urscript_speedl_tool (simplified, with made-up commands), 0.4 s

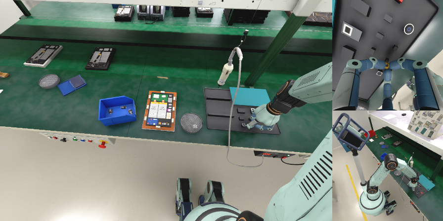R 428 607 293, 0 100 1, -9 1 -100, 10, tips 0 -13 132, 11 7 132, -11 6 131. Base. Head 5 58. Camera 636, 0 85 53, 100 0 0

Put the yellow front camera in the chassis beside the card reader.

speedl(in_tool([-0.002, 0.000, -0.025, 0.00, 0.00, 0.00]), a=5)
rq_move(255)
set_thumb([0.000, 0.000, 0.000])
set_index([0.000, -0.002, 0.000])
set_middle([0.000, 0.000, 0.000])
set_base([0.000, 0.000, 0.000])
set_head([0.00, 0.00])
